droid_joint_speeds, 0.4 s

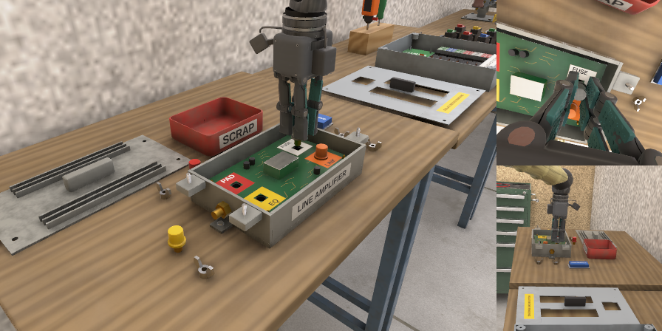R joints 142 46 40 108 -59 -74 54, 692 -288 75, -1 1 -100, -21 -98 -1, 14. Torso joints 454. Camera 466 253 352, 44 -73 -52, -86 -51 -1

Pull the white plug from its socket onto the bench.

[0.19, 0.27, -0.07, 0.00, -0.07, -0.22, -0.18, 1.00, -0.004]
